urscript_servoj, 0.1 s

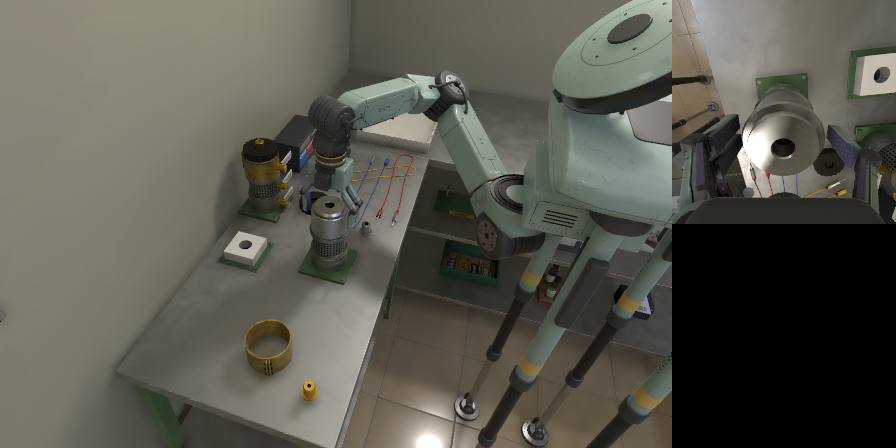R joints 55 116 -70 112 -58 97 160, 618 66 161, 0 0 -100, 99 -10 0, 104. Torso joints 618. Base. Camera 367 806 822, 23 -71 -66, -95 -32 3
servoj([0.9542, 2.0239, -1.2168, 1.9590, -1.0165, 1.6942, 2.7952])
rq_move(34)
set_torso([0.618])
set_base([0.000, 0.000, 0.0000])

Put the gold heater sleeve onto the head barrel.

servoj([0.9483, 2.0492, -1.1803, 1.9112, -0.9840, 1.7369, 2.7816])
set_base([0.000, 0.000, 0.0001])
